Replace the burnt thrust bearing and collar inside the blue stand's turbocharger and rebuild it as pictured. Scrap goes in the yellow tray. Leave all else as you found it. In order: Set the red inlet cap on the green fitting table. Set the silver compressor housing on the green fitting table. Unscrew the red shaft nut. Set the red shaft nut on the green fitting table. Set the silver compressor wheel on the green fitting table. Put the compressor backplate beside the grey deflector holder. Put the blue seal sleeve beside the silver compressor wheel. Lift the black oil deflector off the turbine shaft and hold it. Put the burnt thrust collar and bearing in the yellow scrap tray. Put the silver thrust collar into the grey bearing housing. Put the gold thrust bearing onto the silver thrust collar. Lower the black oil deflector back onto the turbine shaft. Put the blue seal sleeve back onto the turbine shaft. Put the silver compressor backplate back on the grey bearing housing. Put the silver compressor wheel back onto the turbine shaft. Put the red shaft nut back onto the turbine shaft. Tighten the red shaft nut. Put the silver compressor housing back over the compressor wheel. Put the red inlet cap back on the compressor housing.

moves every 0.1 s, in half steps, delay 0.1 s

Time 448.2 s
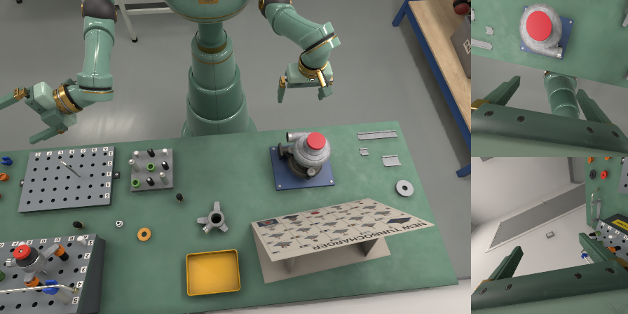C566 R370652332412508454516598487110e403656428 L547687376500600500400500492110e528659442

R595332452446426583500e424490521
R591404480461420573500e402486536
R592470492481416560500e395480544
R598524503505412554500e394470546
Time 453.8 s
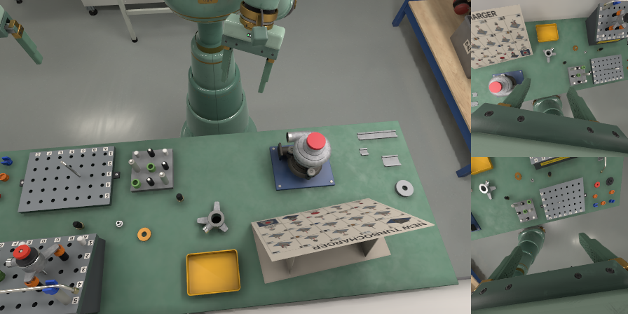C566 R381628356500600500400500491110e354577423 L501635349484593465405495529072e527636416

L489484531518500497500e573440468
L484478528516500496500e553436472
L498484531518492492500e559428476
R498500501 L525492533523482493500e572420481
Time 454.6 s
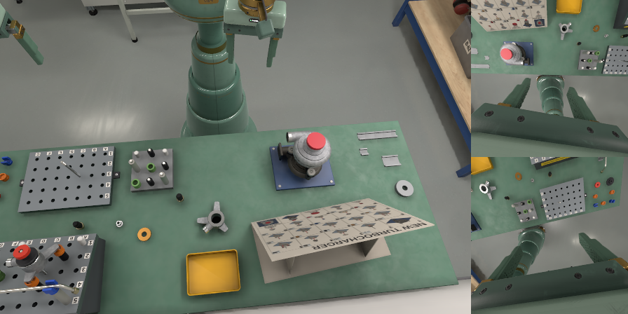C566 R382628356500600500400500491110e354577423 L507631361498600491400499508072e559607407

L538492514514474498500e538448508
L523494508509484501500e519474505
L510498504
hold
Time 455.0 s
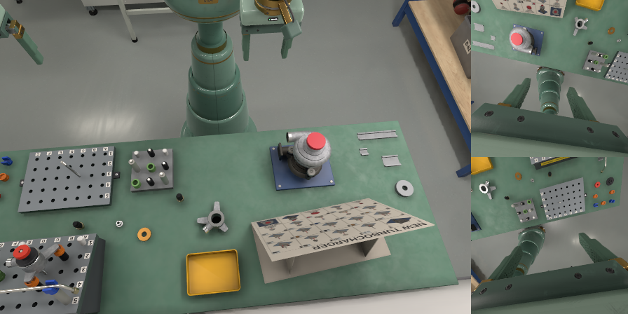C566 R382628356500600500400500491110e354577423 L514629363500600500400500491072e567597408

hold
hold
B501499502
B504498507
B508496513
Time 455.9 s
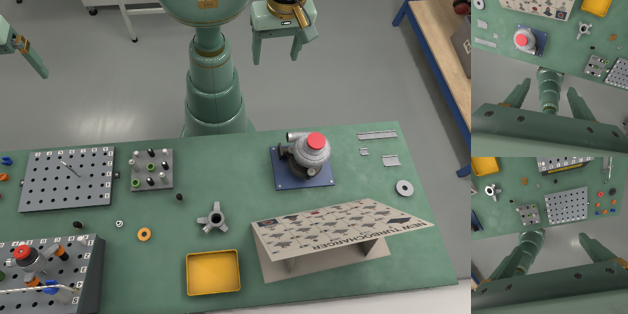C566 R388628344500600500401500484110e356577411 L520629361500600500401500485072e569597409

B523489541
B525487545
B526487547
B527487548
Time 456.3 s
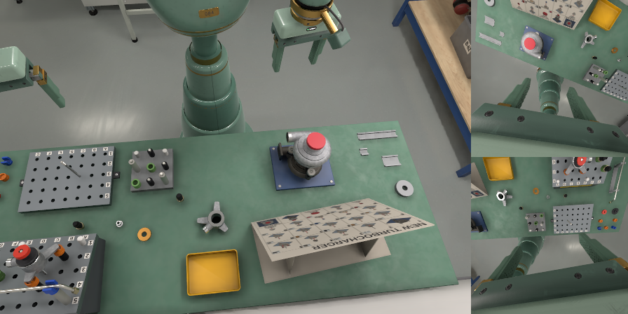C566 R402628324500600500404500472110e361577388 L531629357500600500404500472072e573597411

B528486549
B527486548
B526487547
B525487546
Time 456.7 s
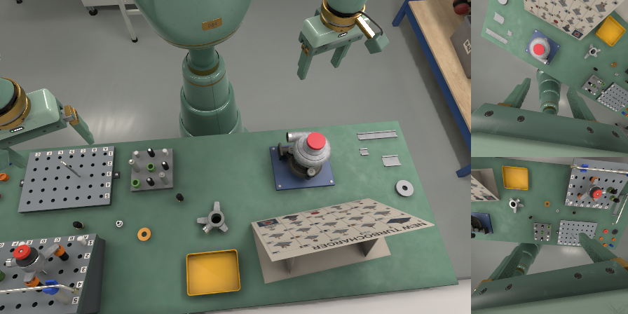C566 R421628302500600500409500459110e371577360 L544629353500600500409500459072e578597413

B524488542
B522489539
B519490534
B516491529
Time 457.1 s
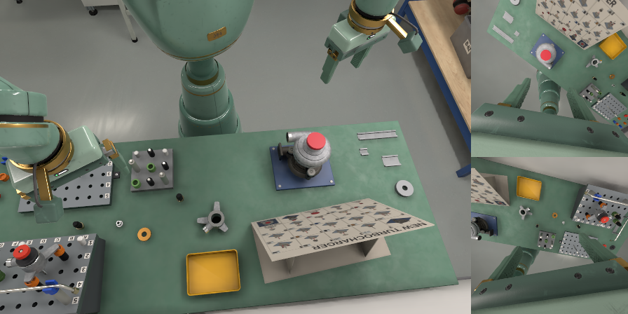C566 R439628287500600500415500448110e383577337 L555629352500600500415500448072e582597416

B513493523
B509495517
B506497511
hold
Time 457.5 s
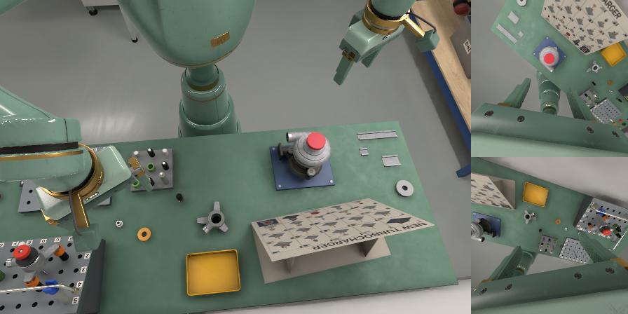C566 R449628279500600500418500442110e391577325 L560629352500600500418500443072e583597418

hold
hold
hold
hold
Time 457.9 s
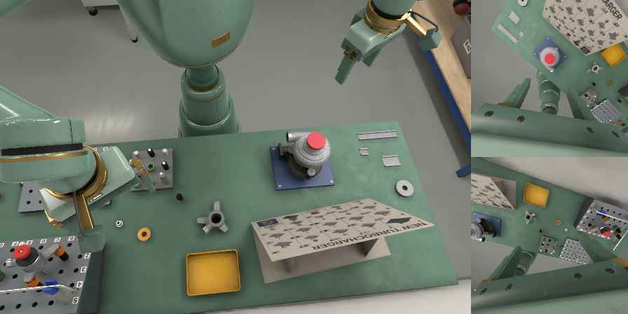C566 R450628279500600500418500442110e392577324 L561629353500600500418500442072e584597418

hold
hold
hold
hold
R500504500 L498504501e503492503
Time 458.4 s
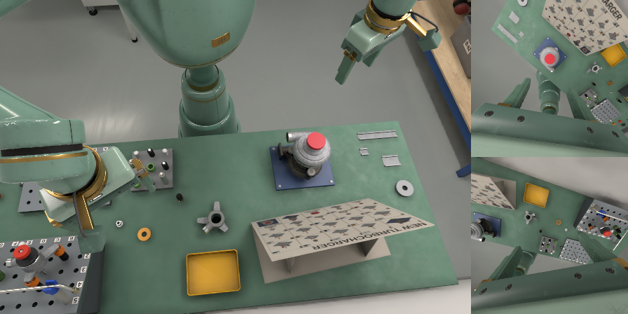C566 R450628279500600500418500442110e392577324 L561629353500600500418500442072e584597418

R500514500e499522498 L500514500e507486506
R500524500e499536498 L501524502e508492508
R499534503e499542498 L501532502e507504506
R499542503e499552498 L501542502e506516504
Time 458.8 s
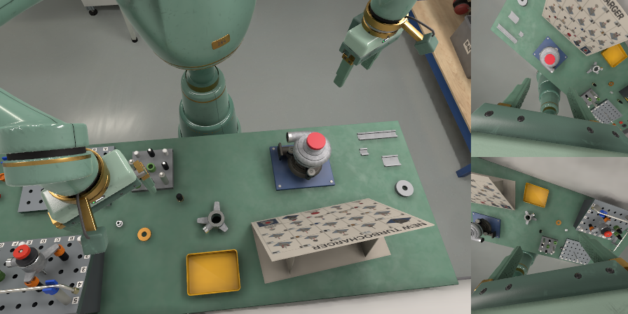C566 R450631279500600500418500442110e392581323 L561632352500600500418500443072e585595419

R500548500e498556496 L500548500e506522504
R500550500e498552496 L498550501e505526502
R501546502e499544498 L498544501e503526503
R501544502e499546498 L501544502e504528500
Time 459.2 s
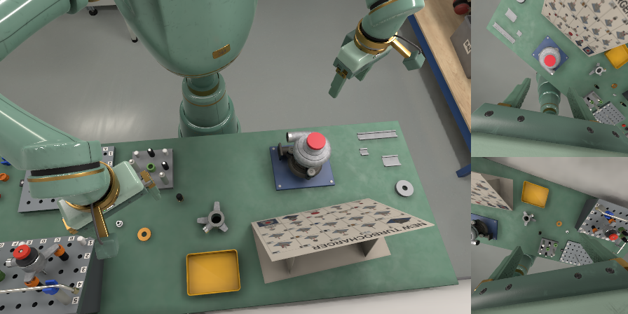C566 R450641279500600500418500442110e392592323 L561643352500600500418500442072e586600420

R500544500e499550498 L501542502e504530500
R500546500e500554496 L500546500e504534498
R498544501e498548496 L500544500e504532498
R498536501e499538498 L500536500e504528498
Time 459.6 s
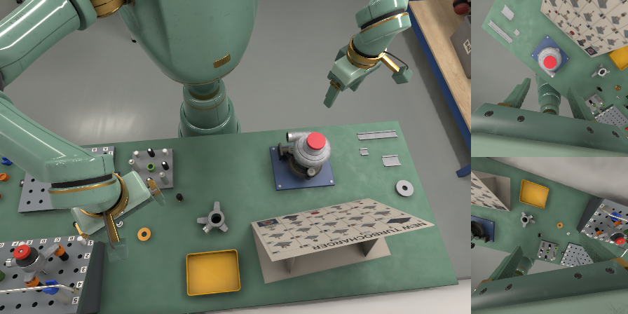C566 R450653279500600500418500442110e391605322 L561654352500600500418500443072e587608420

R499536503e499540498 L501536502e504530498
R501542502e500548496 L499542503e506534500
R500542500e500550496 L498542501e504534498
R500538500e500544496 L500538500e506530498
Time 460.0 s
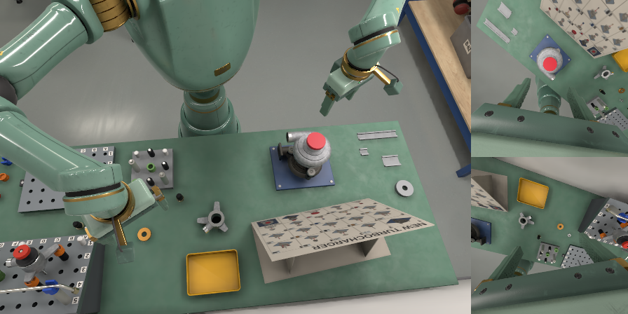C566 R450660279500600500418500442110e391612322 L561661353500600500418500443072e588613420

R501540502e500544496 L500540500e506532498
R499546503e500550496 L499546503e506538498
R500546500e500550496 L500544500e506538498
R500546500e500550496 L500544500e506538498
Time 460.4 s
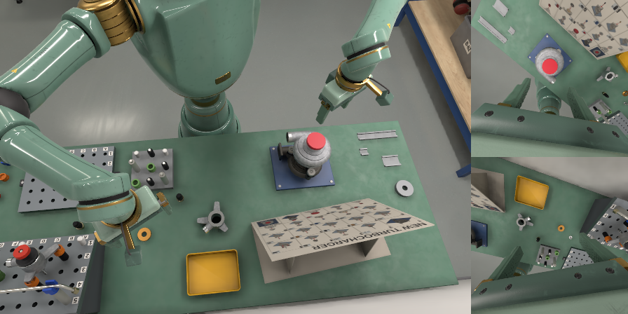C566 R450669279500600500418500442110e391622321 L561670352500600500418500443072e589620419

R500540500e500548496 L500542500e506532498
R498540501e498546496 L501540502e506532498
R499534503e500540496 L499534503e506528498
R499534503e500538496 L498534501e506526498
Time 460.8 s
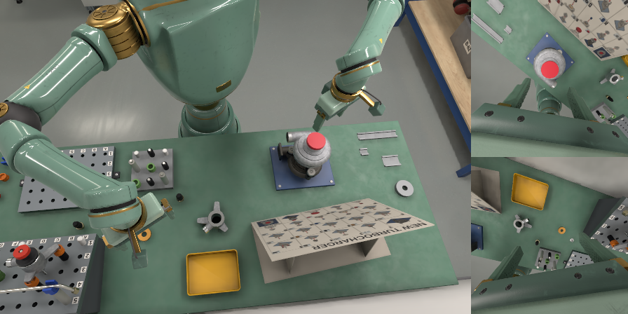C566 R450680279500600500418500442110e390634320 L561681352500600500418500443072e590629419

R500536500e500542496 L500536500e507526497
R498538501e500548494 L501536502e506530498
R498530501e498542496 L499530503e506522498
R499520503e500532496 L499520503e504514498
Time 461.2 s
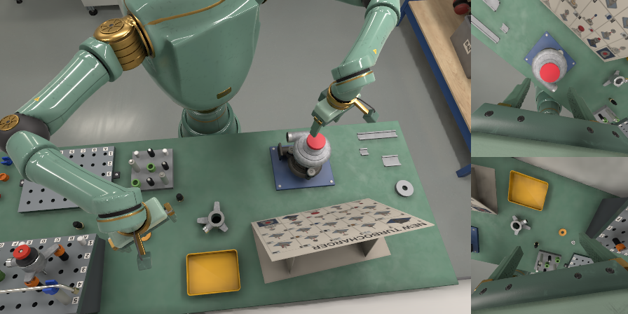C566 R450686279500600500418500442110e390642319 L561687352500600500418500443072e591634419

R499510503e501520497 L499510503e502504499
Re501510497 Le500498500
hold
R499500503
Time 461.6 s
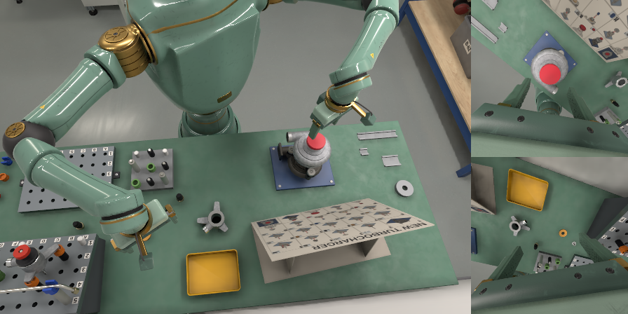C566 R450689279500600500418500442110e390646319 L561690353500600500418500443072e592635419

hold
hold
L500516500
L499532498
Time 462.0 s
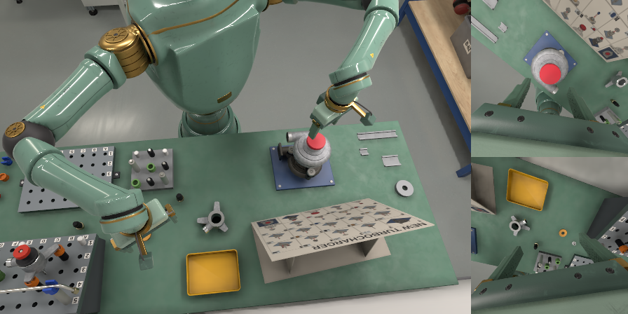C566 R449689279500600500418500442110e390646319 L561690353500600500418500443072e592635418

L499542498
L499546498
L499548498
L500546500500498500500
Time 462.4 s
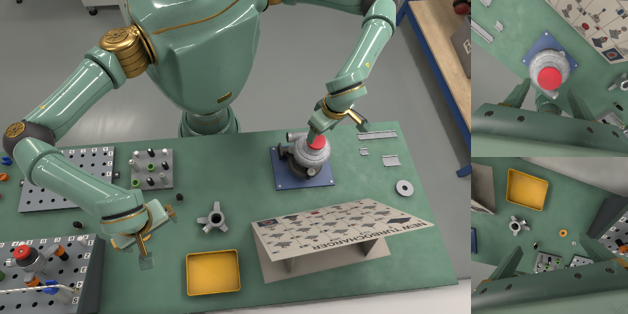C566 R450689279500600500418500442110e390646319 L561698352500600500418500443072e592640417

L500542500
L500534500
L498520501
hold
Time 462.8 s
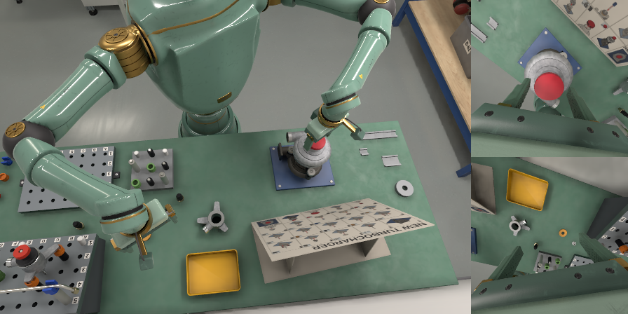C566 R450689279500600500418500442110e390646319 L561707352500600500419500442072e592645417

hold
L501500502500500500471
hold
hold
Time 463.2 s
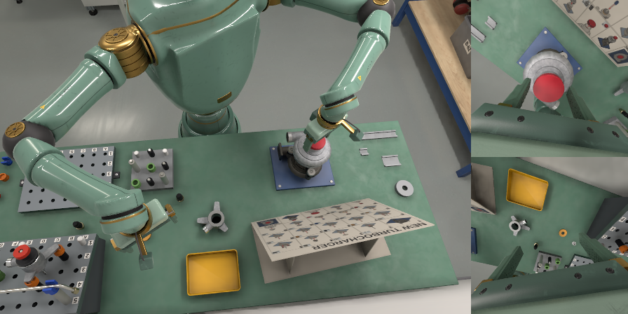C566 R450689279500600500418500442110e390646319 L561708352500600500419500442058e593646417

hold
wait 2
L500488500
L500474500
L498450501
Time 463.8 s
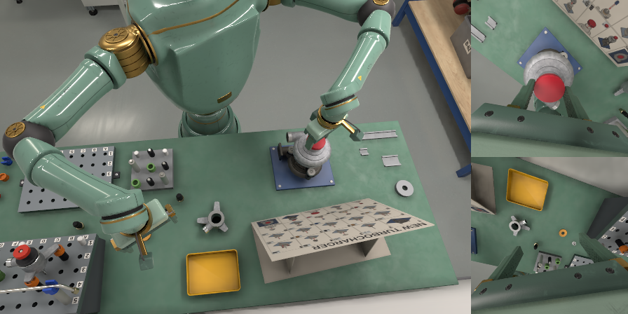C566 R450689279500600500418500442110e390646319 L561708352500600500419500442055e593645417

L495432504
L479434511
L457448522
L431474533
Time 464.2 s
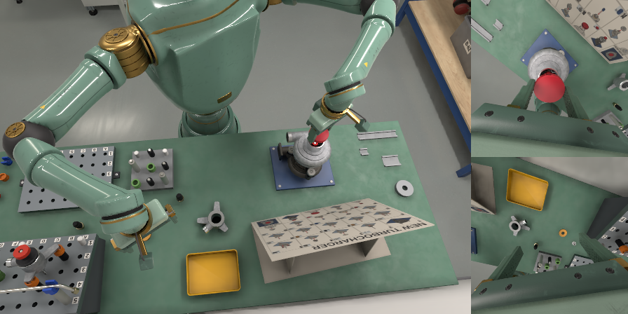C566 R450689279500600500418500442110e390646319 L559696353500600500419500442055e592637418

L414498542
L406520545
L410536544e484508472
L419556540
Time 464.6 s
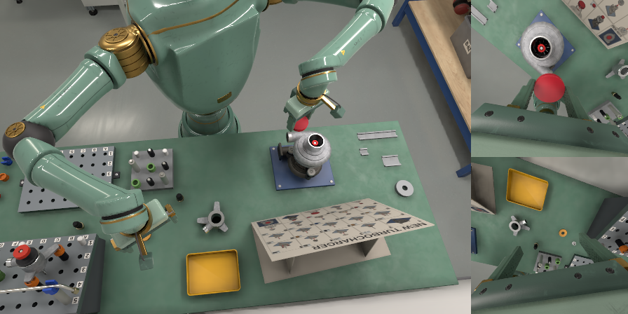C566 R449689279500600500418500442110e390646319 L542694361500600500419500442055e589632416

L430570535
L442584528
L453594524
L466598518e489572474
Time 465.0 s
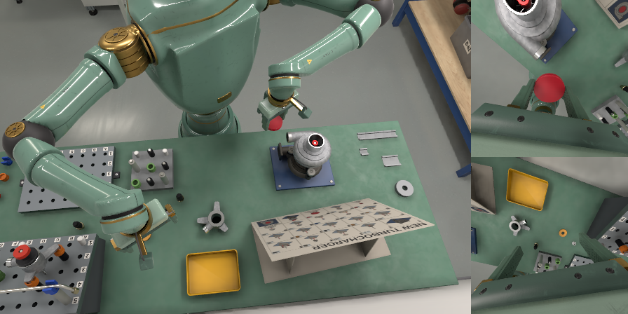C566 R450689279500600500418500442110e390646319 L527709368500600500419500442055e585639408

L476602514
L482604509
L488604507
L493602503
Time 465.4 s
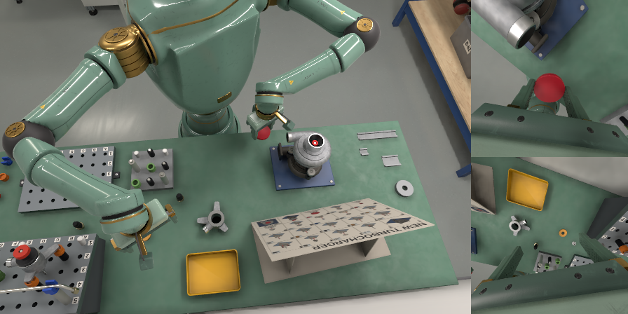C566 R450689279500600500418500442110e390646319 L521730371500600501419500442055e583654403

L499598503
L501580502
L501560502
L500540500
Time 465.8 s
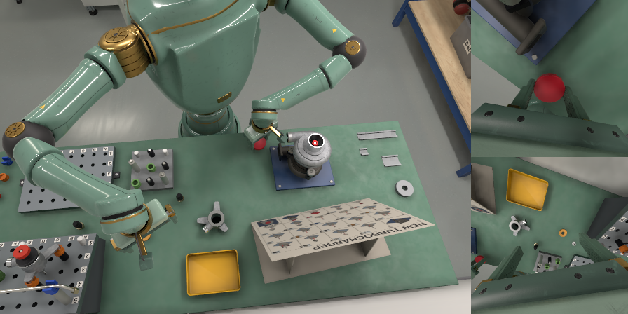C566 R450689279500600500418500442110e390646319 L520750371499600500419500442055e580669403

L502524499
L502512499
hold
hold
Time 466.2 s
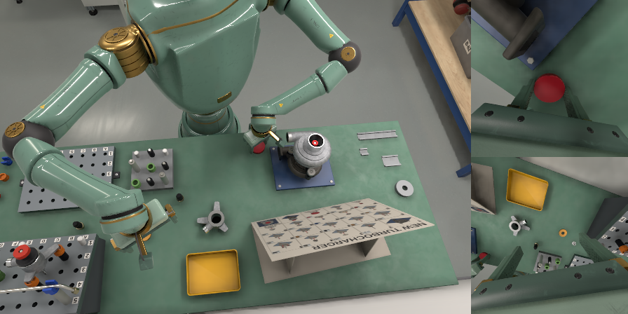C566 R449689279500600500418500442110e390646319 L520756371499600500419500442055e579673403

hold
L501502502499500498517
L501500502
hold
hold
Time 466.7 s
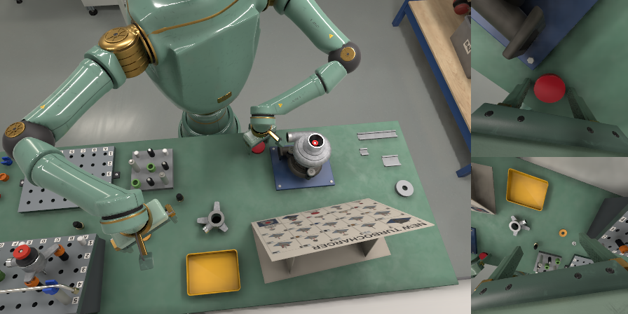C566 R450689279500600500418500442110e390646319 L520757371500600500419500442072e579673403

hold
hold
L500474500
L502444499
L502416499
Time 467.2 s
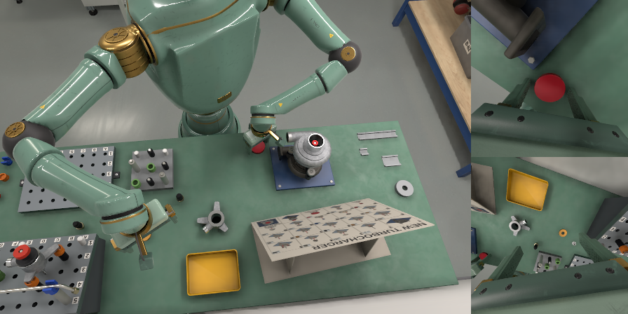C566 R450689279500600500418500442110e390646319 L520755371500600500419500442072e579672403

L504398498e515432500
L511388495
L517388493
L525390487
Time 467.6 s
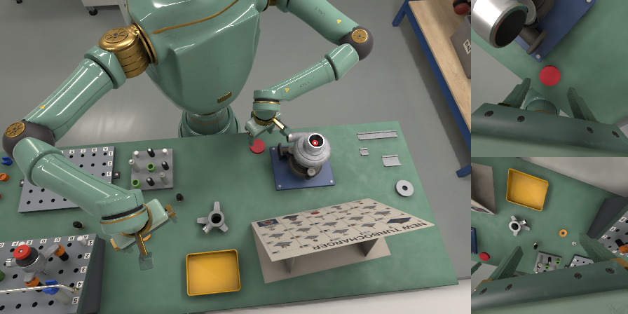C566 R449689279500600500418500442110e390646319 L522734371500600499419500442072e583657403

L534392484503500501494
L547400478
L561408470
L575426462500500500500
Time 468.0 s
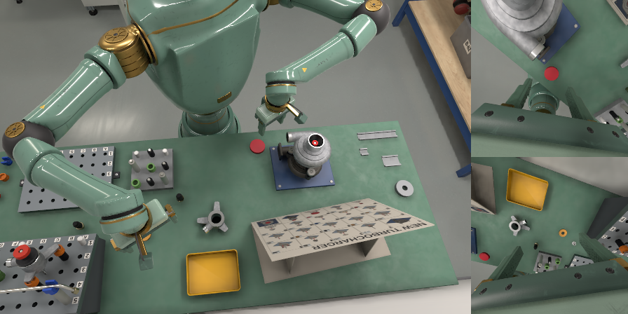C566 R449689279500600500418500442110e390646319 L529712367500600500418500442066e586641409

L586444458e520488533
L596464456
L596486456
L583514461
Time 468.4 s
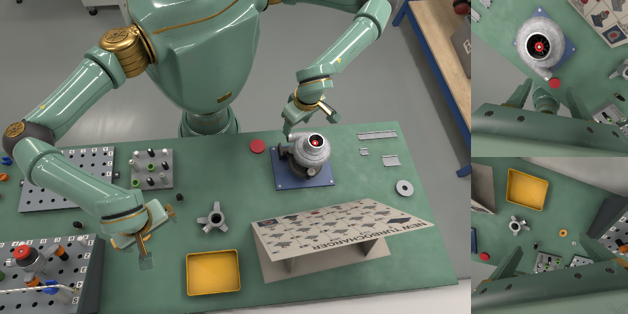C566 R449689279500600500418500442110e390646319 L547699358500600500418500442066e591637416

L563538470
L534558484
L511566495
L500554500
